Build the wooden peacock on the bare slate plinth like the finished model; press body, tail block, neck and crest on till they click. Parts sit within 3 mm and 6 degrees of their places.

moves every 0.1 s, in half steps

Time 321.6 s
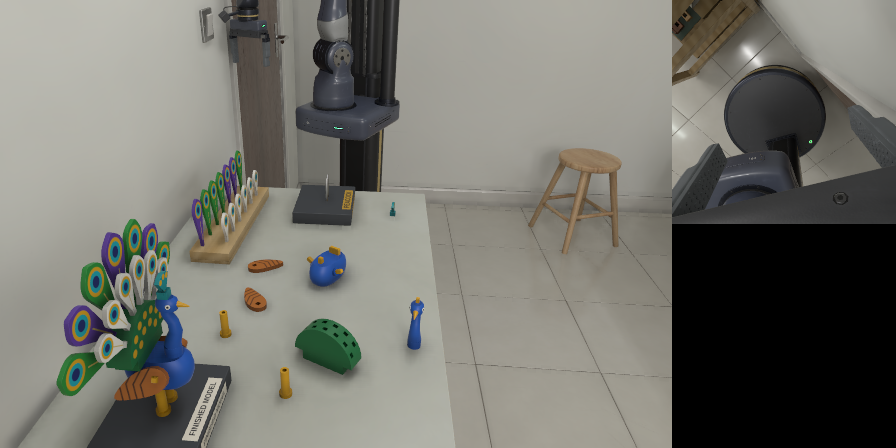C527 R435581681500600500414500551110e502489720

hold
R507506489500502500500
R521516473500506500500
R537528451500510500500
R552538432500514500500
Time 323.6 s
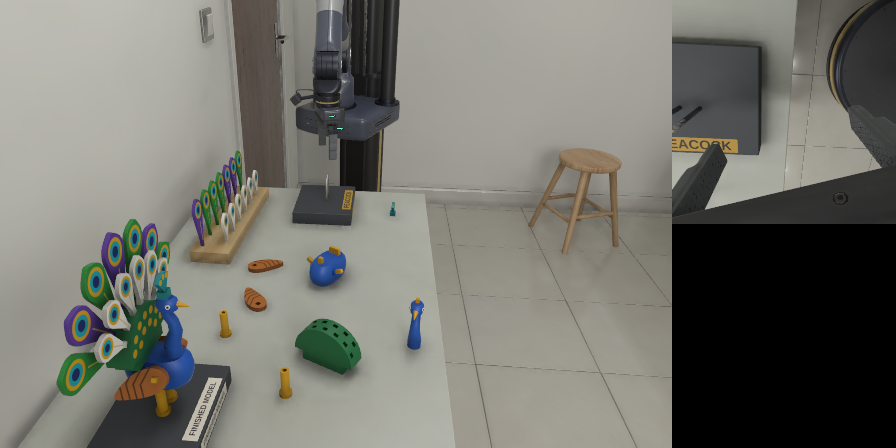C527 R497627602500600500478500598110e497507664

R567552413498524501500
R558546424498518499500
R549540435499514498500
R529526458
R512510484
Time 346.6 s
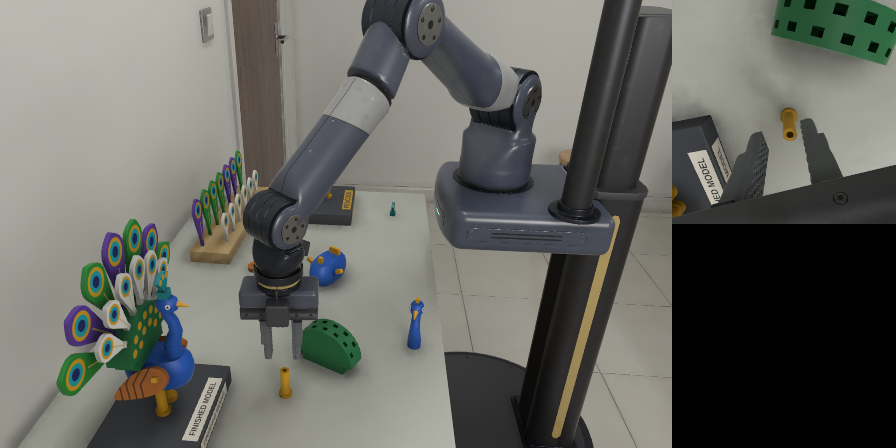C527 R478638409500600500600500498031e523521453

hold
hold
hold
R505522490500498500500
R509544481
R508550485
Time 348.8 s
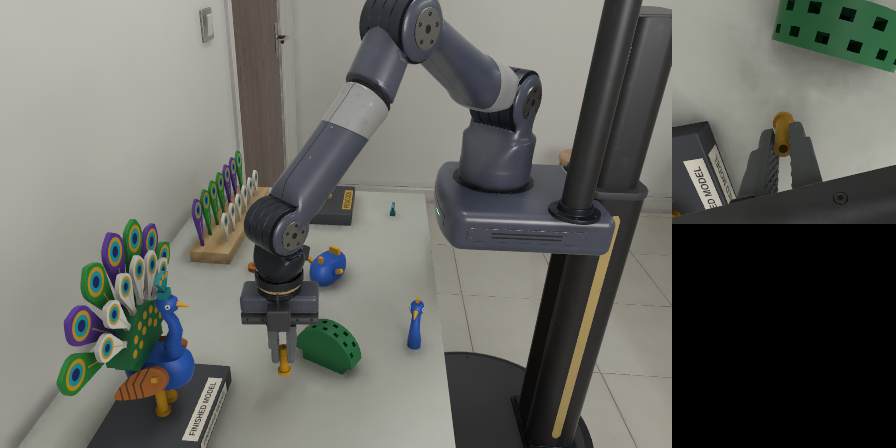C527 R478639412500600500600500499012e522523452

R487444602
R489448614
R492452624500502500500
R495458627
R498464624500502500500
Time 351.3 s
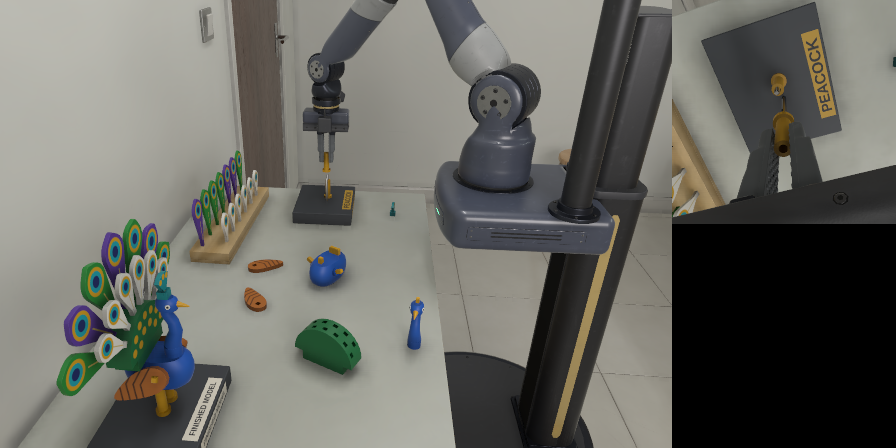C527 R494621571500600499600500490012e534492543

hold
hold
hold
hold
hold
R501500498
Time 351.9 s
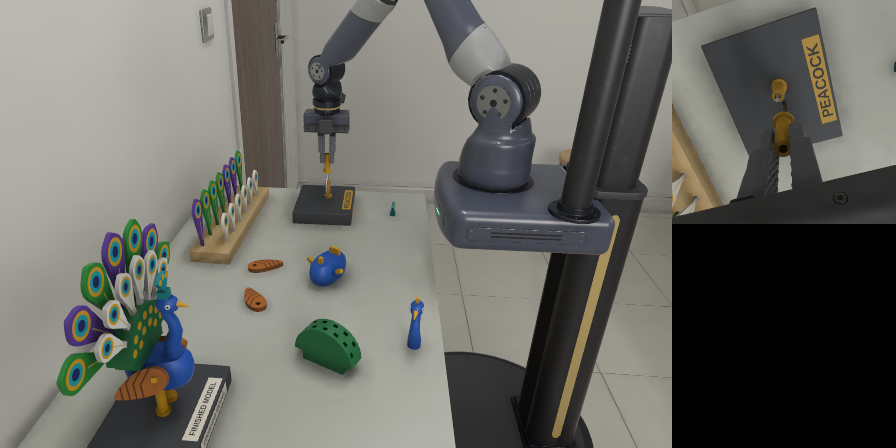C527 R494621572500600500600500490012e534493544

hold
hold
hold
R499504496
R498508492
R500508492
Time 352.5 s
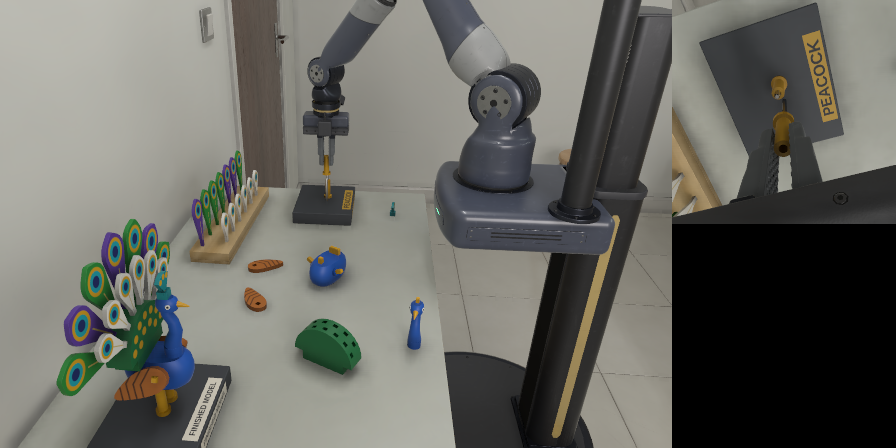C527 R493622571500600500600500490012e533494543

R500506494
R501506496
R501508498
R502508499
R500506500
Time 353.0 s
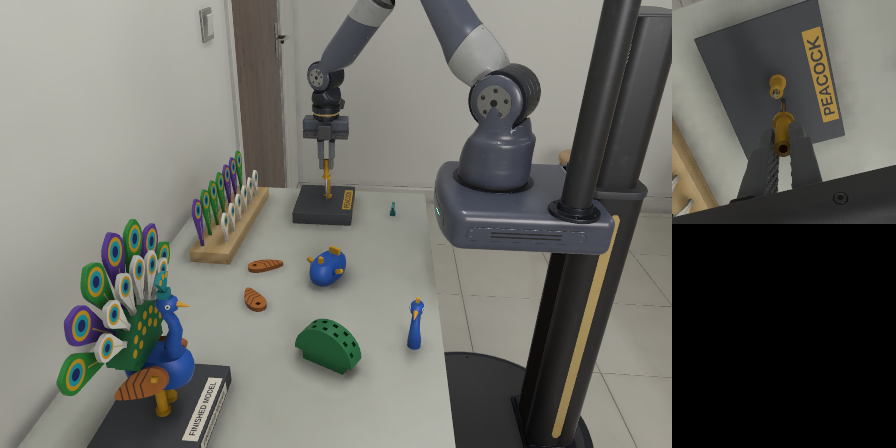C527 R493624570500600500600500490012e532495544

R500506500
R500510500
R502514499502500499500
R501520498
R501528498
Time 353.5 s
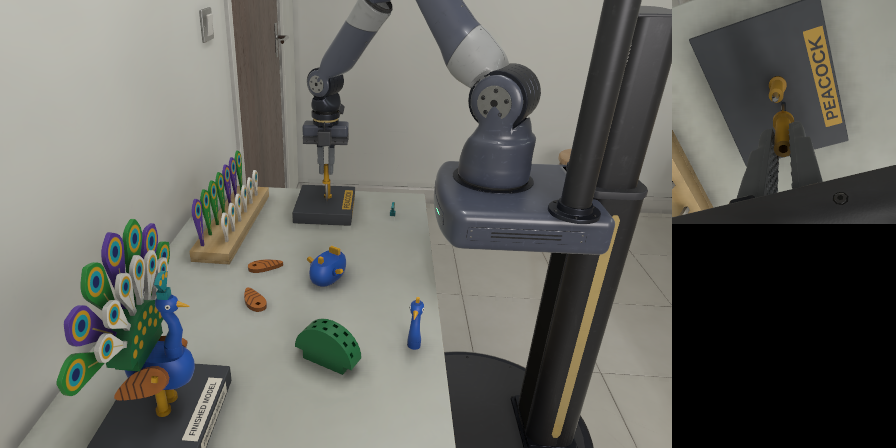C527 R493629570500600500600500490012e530497545

R502538499
R502540499
R500538500
R500534500
R502526499
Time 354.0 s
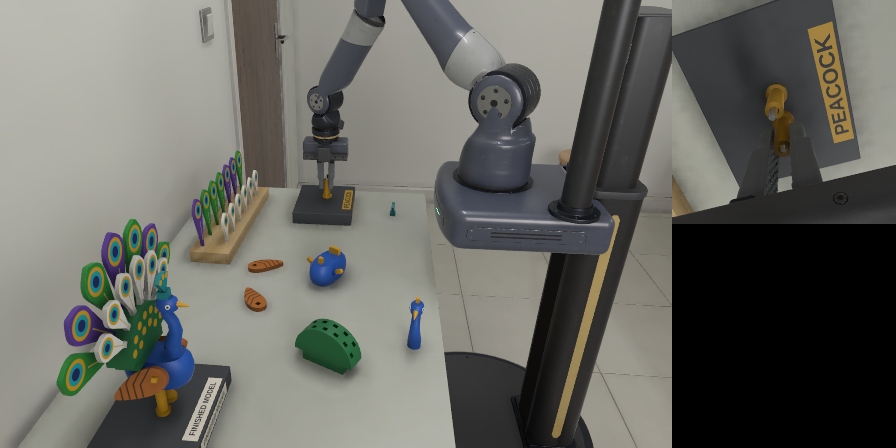C527 R493639570500600500600500490012e525504548

R502516499
R502510499
hold
hold
R502500499
hold
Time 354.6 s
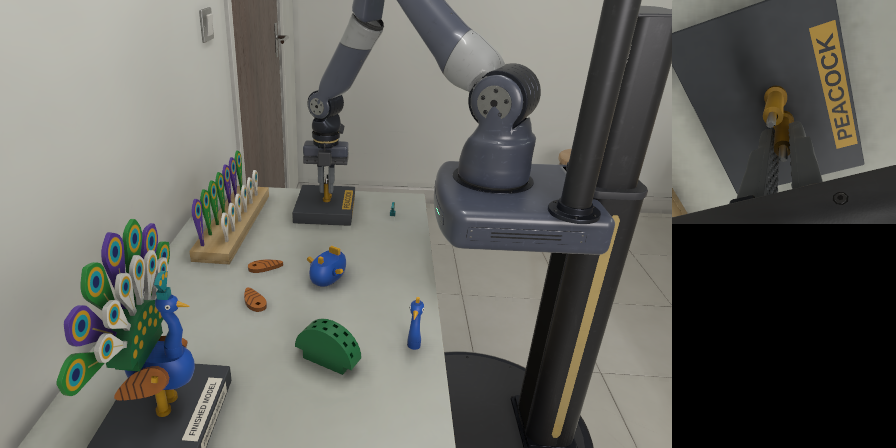C527 R493641570500600500600500490012e523505549

hold
R500498500
R500498500500500500540
R500498500501500502540
R502498499501500502540
R502500499500500500540
R502500499500500500540
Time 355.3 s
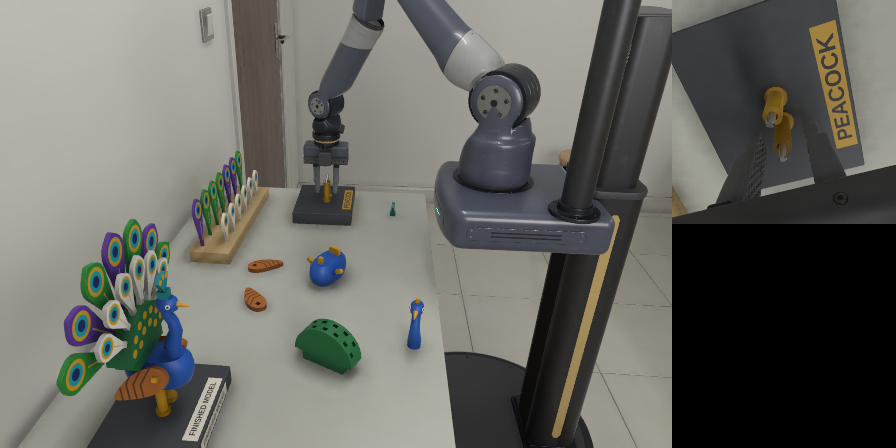C527 R493641570500600501600500490039e523505549

R500500500500500500535
hold
R502498499
hold
hold
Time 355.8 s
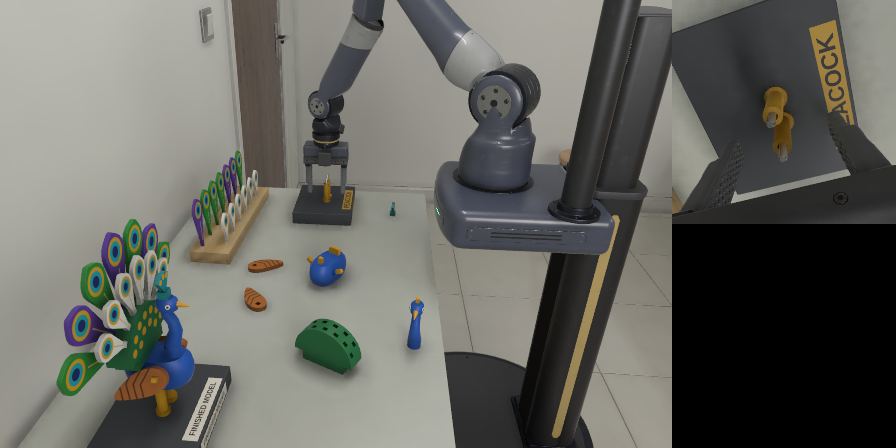C527 R493641570500600501600500490074e523505549

R500486500
R500462500
R501446489502502499500
R503446474502504499500
R504454444502510499500
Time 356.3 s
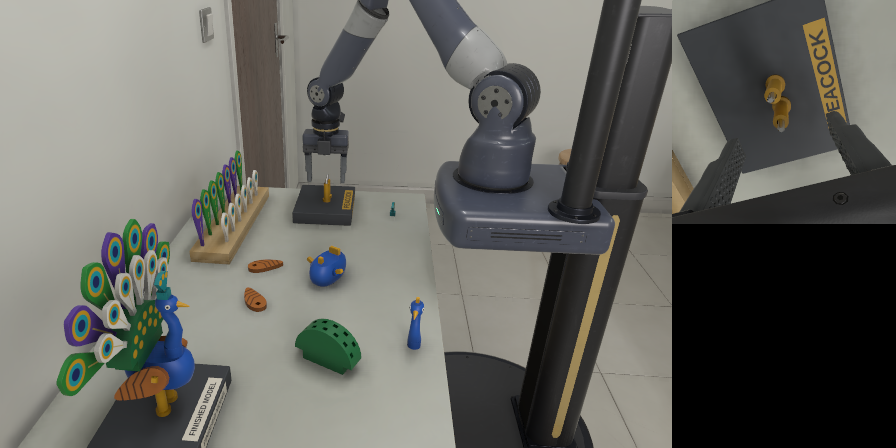C527 R493631567500600502599500489074e528498545

R506464410501516498500
R505476386501522498500
R506486375504524499500
R506494375504526499500
R507500372503528497500
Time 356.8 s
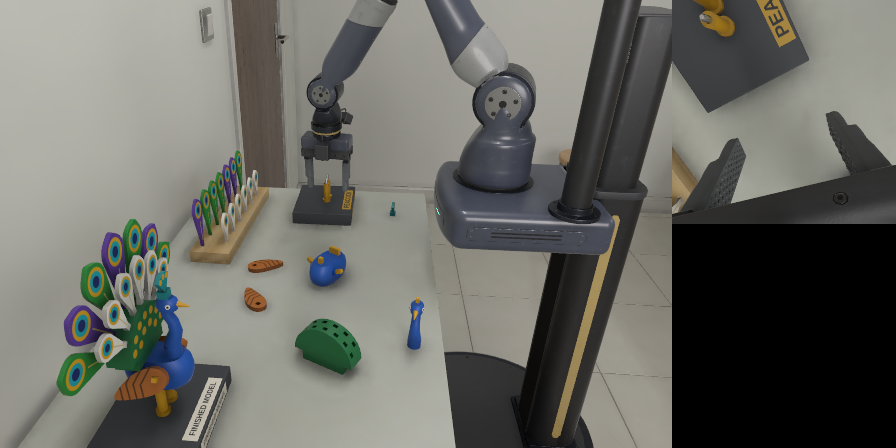C527 R495626538502600505595499470074e528490525

R507504370503530497500
R507508372504528499500
R506512375504526499500
R507520379502524499500
R507528393502522499500
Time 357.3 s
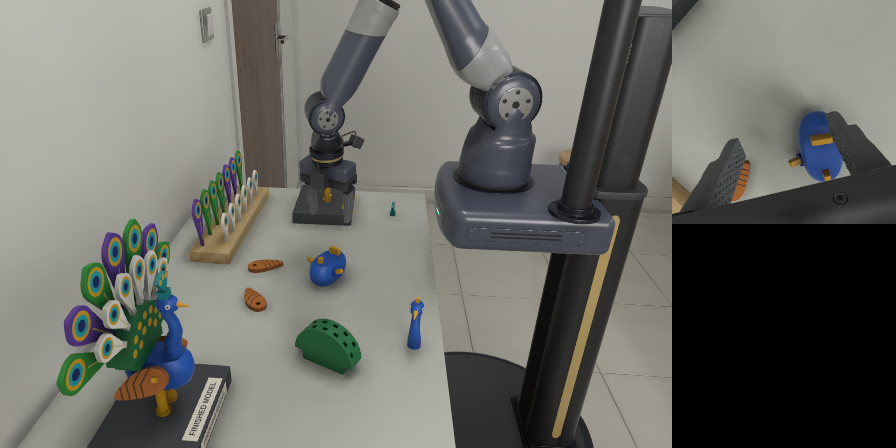C527 R497628504505600508585500447074e525491503

R505536421502516499500
R503532453500508500500
R502518480498504501500
hold
hold
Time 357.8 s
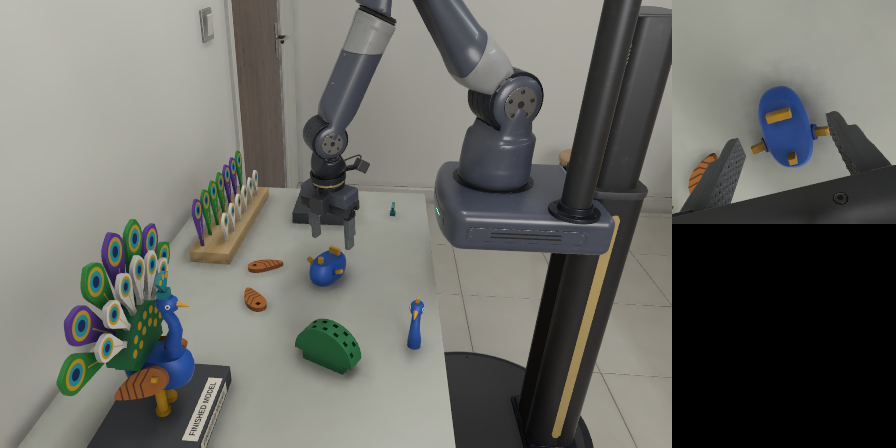C527 R497634492506599509580500440074e521496494

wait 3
R501498504
hold
hold
R501500502
hold
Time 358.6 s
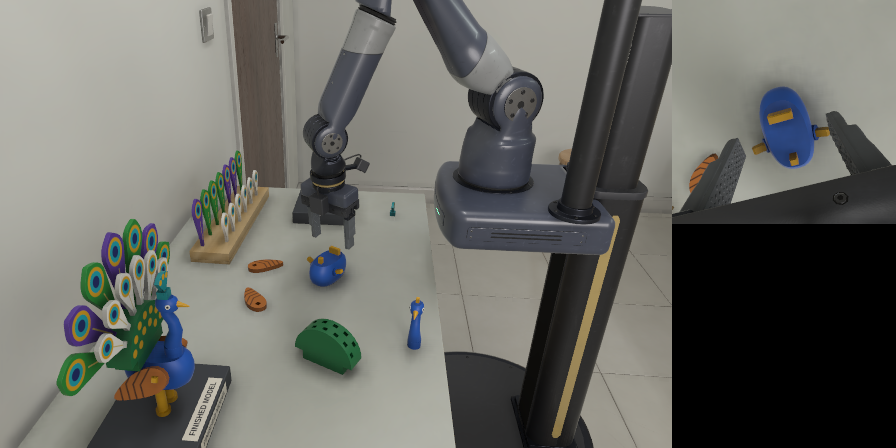C527 R497634492506599508580500440074e521496495

R500504500
R494522495
R489542491
R492554494
R501556502
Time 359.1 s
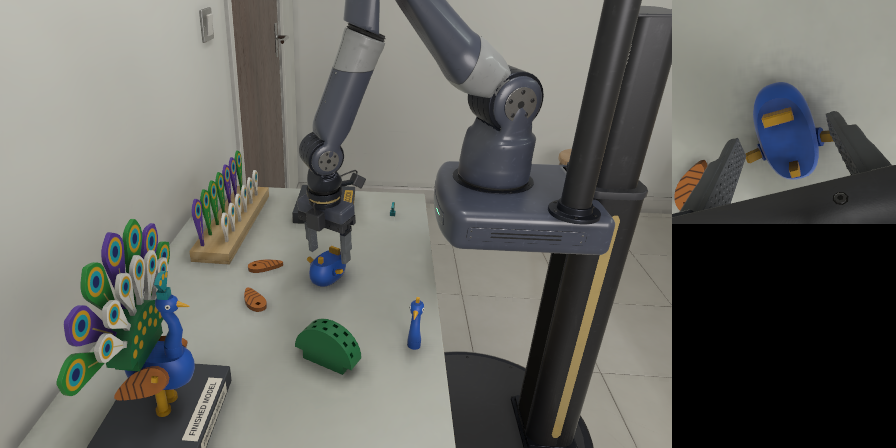C527 R496644491506599509580500440074e515503492

R506550505
R506540505
R503524503
hold
hold
hold
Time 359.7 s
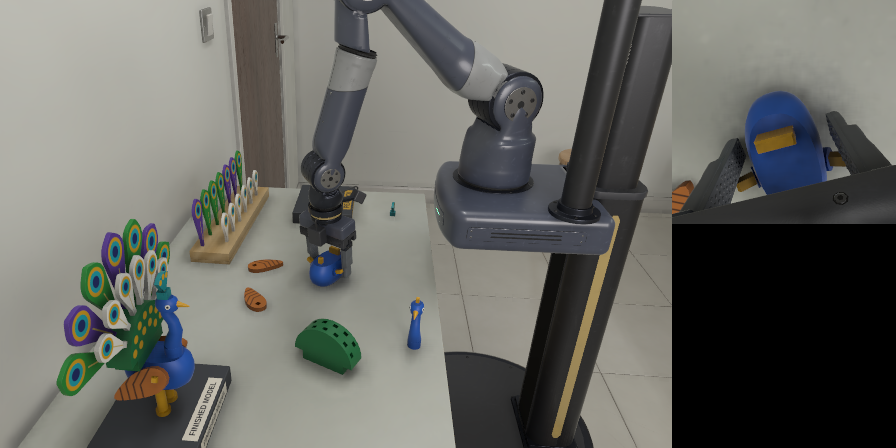C527 R496651492506599508580500440074e509510492

R502498501500500500460
R502498501500500500460
R500498500500500500460
R500498500500500500460
R502498501500500500490
R502498501500500500490
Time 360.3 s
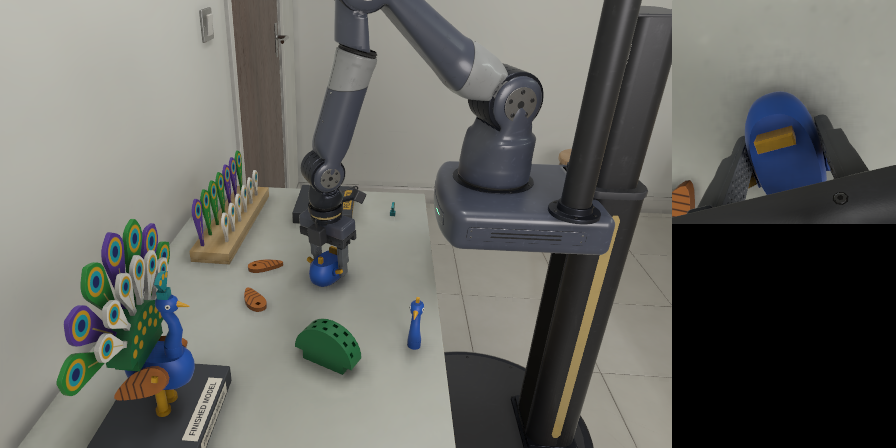C527 R496651492506599509580500440055e509510491

R501488502500498500490
R501468504498494501500
R500450521498484501500
R500442548498468501500
R499444571496454499500
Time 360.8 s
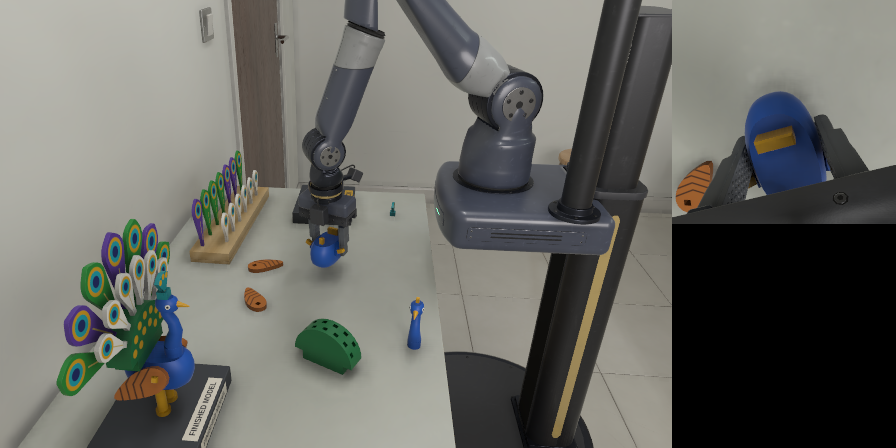C527 R496641498505600508590499456055e515502496

R498454582496446499500
R496462583496442501500
R497466578498440501500
R498470576498440501500
R497474574498438501500
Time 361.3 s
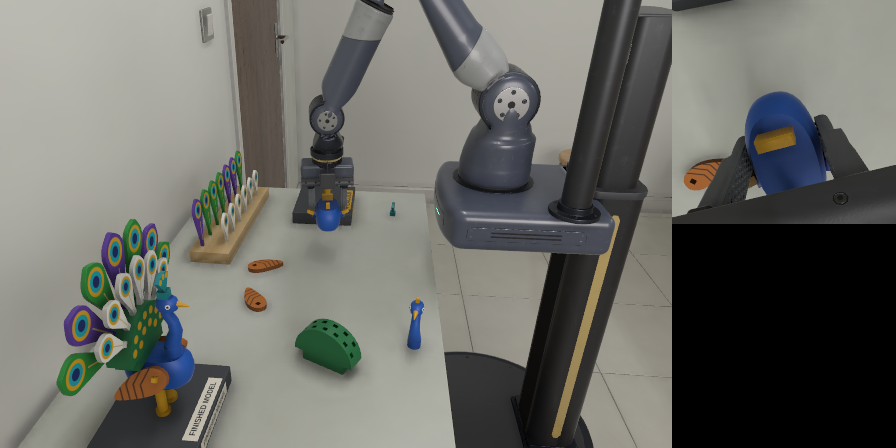C527 R495631520501600506600499508055e522494513

R497476574498438501500
R497476572499440502500
R497476574501438502500
R497478572501438502500
R497478574501438502500
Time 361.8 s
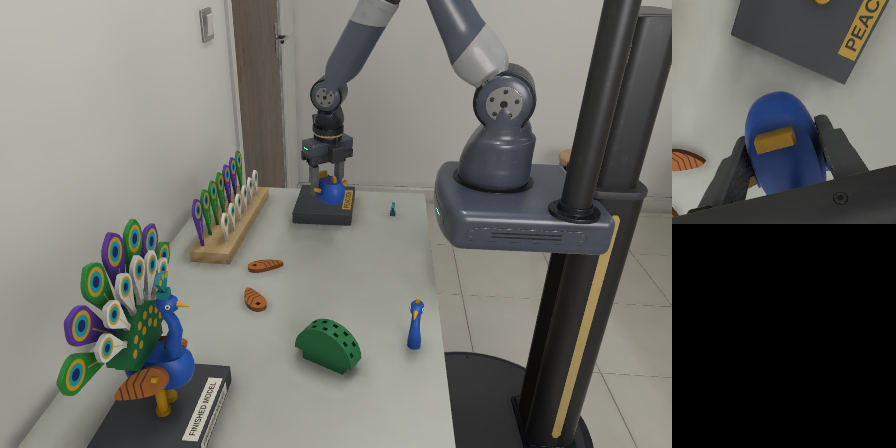C527 R493626539496600503579501561055e529490525

R496480576501440504500
R496482576503440503500
R495482581503438503500
R498484584503440503500
R497486593503442503500
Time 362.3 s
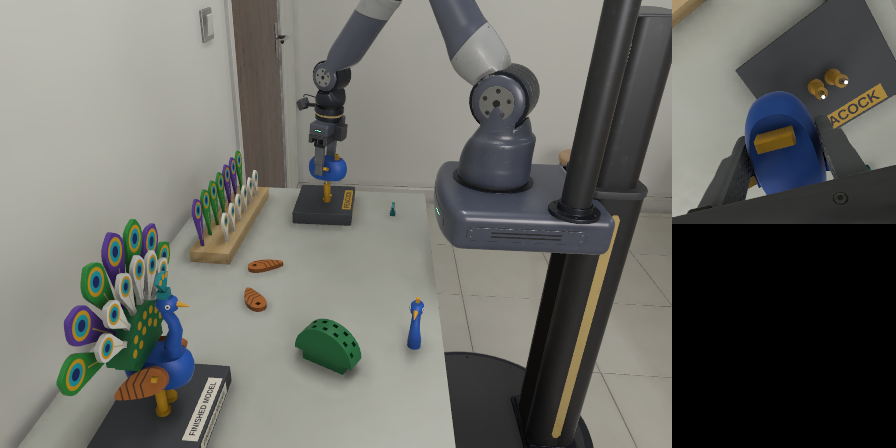C527 R492621562491600501535502594055e534490537

R497496587505448503500
R497512566504460501500
R498516542502474501500
R501508516
hold
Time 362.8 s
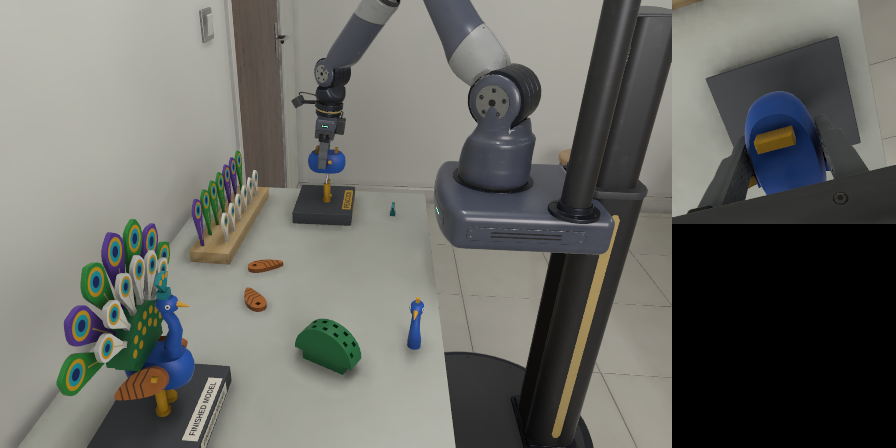C527 R491623574489599501510500599055e534494546

hold
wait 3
R501500498
hold
R501498498
hold
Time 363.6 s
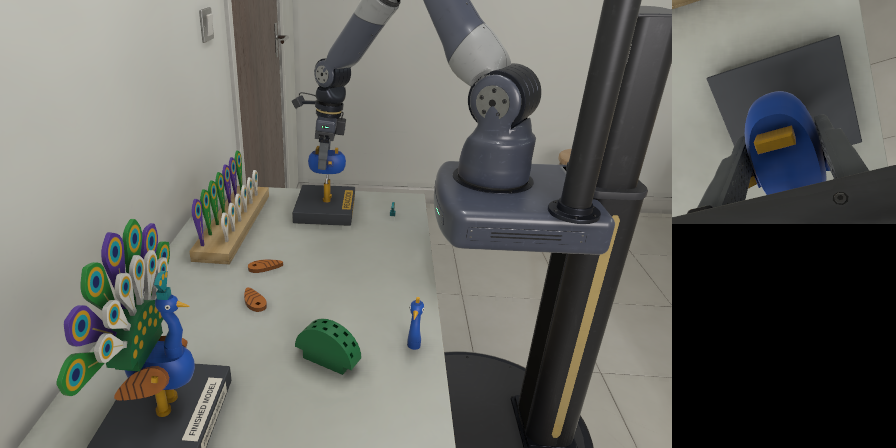C527 R491623574489599501510500599055e534494546

hold
R500506500
R502514501
R502514501
R502508499
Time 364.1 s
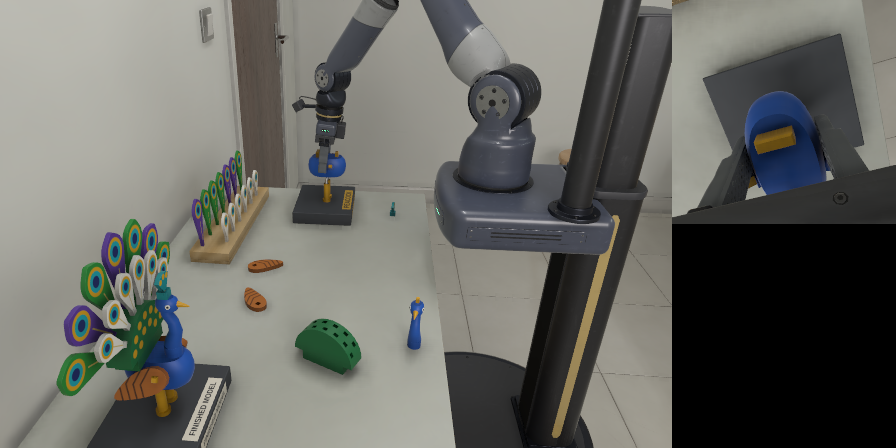C527 R491626574489599501510500599055e533495547

R500506500
R500506500
R502508499
R502508499
R502510499500498500500
